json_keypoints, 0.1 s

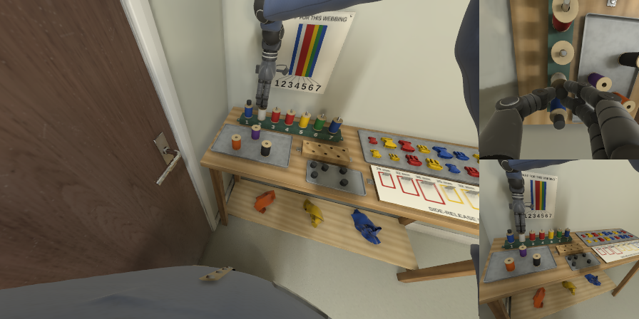R 850 114 127, -8 1 -100, -100 2 8, 9, tips 0 -16 174, 15 17 177, -15 13 177. Base. Camera 128 19 542, 63 18 -76, 28 -96 0
{"arm": {"points": [858.9, 112.3, 246.5, 863.8, 113.5, 125.7, 835.2, 114.1, 128.0], "thumb": [0.0, -16.0, 174.4], "index": [15.2, 17.4, 177.1], "middle": [-15.2, 13.0, 176.8]}, "base": [0.0, 0.0, 0.000]}

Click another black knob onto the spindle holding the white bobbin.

{"arm": {"points": [858.9, 112.1, 247.6, 859.0, 113.1, 127.2, 839.1, 113.6, 128.9], "thumb": [0.0, 8.5, 162.6], "index": [15.2, -3.9, 168.4], "middle": [-15.2, -6.9, 168.0]}, "base": [0.0, 0.1, 0.000]}
